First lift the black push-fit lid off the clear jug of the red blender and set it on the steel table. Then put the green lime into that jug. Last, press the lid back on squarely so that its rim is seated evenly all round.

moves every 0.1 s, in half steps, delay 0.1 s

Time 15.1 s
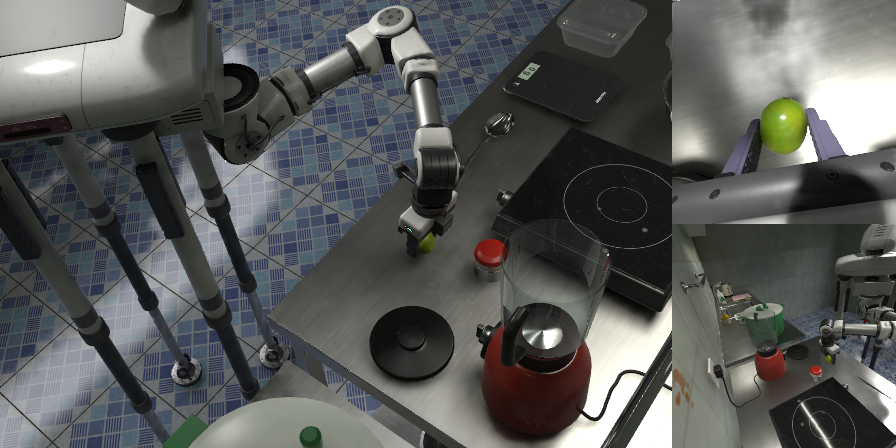C549 R507780476487599512567500574049e502721559

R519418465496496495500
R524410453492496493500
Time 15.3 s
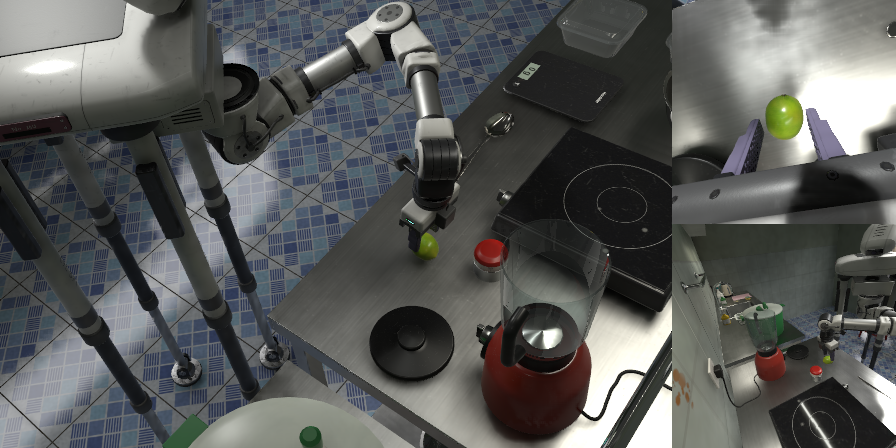C549 R509772472489599510566500575049e502717557

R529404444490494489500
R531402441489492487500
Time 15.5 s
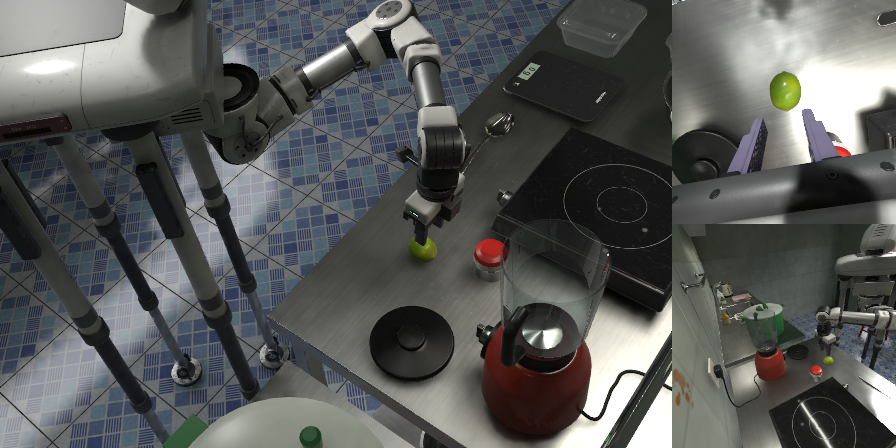C549 R512760465493600506564500577041e503713553

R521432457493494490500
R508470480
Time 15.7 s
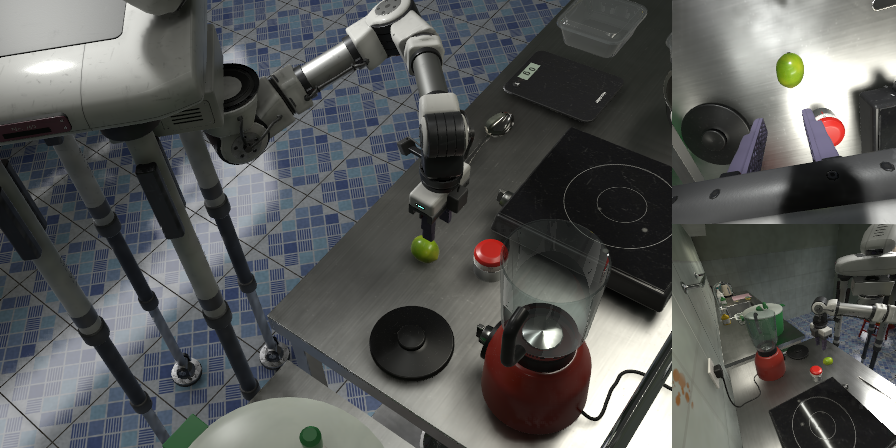C549 R514754461496600503563500578041e503709549

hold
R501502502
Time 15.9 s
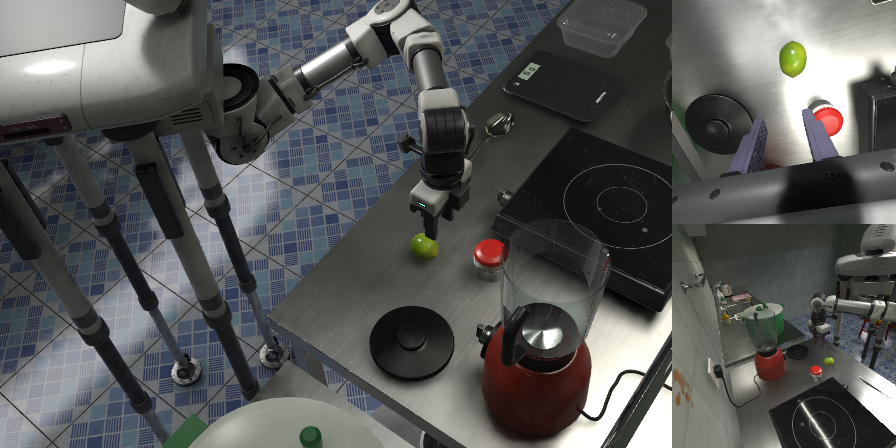C549 R514753461496600503563500578041e503708548

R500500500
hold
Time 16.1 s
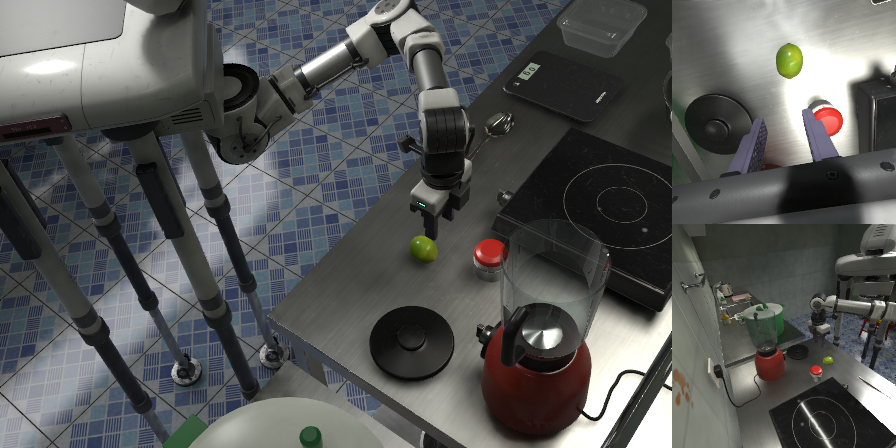C549 R514753461496600503563500578041e503708548

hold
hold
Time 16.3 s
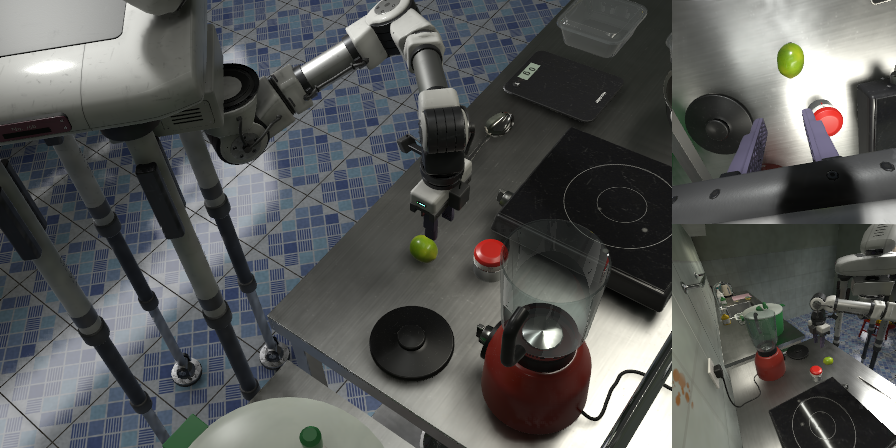C549 R514753461496600503563500578041e503708548

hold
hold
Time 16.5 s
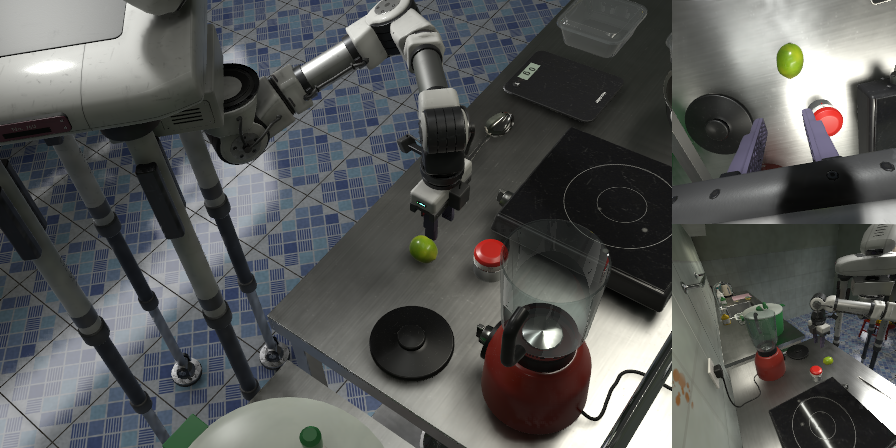C549 R514753461496600503563500578041e503708548

R494512512500500500521
R486526522
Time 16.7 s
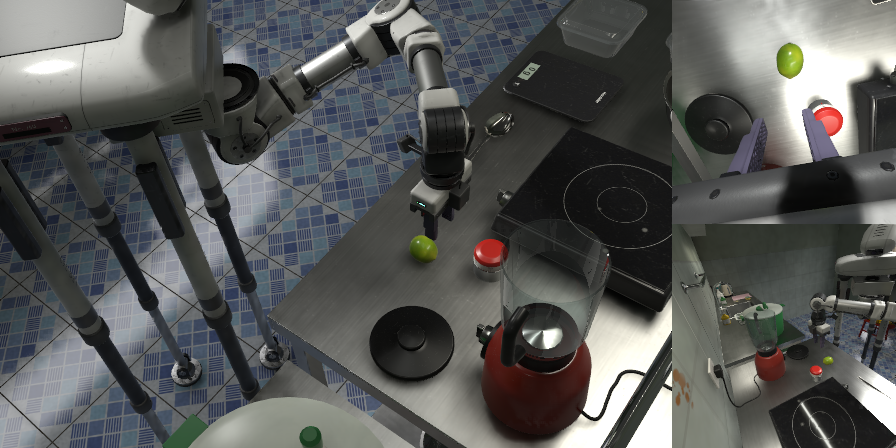C549 R514754462496600503563500578041e503709549

R482538533
R480544536
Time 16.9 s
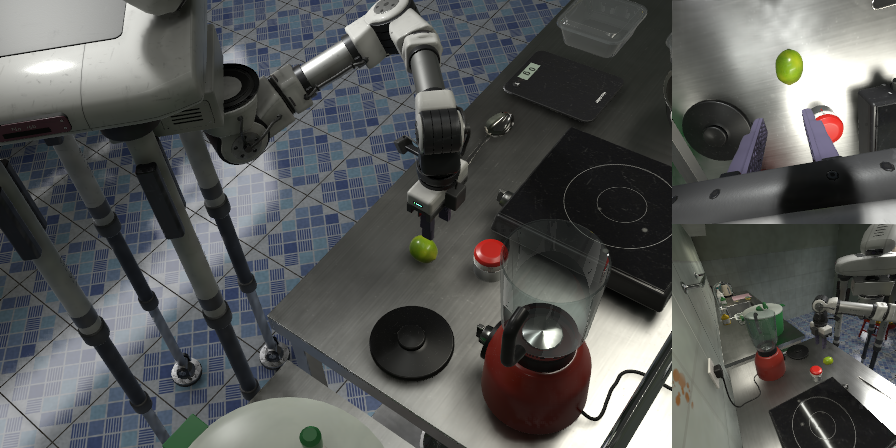C549 R512758465497600503563499578041e502710552

R480544536
R481540534
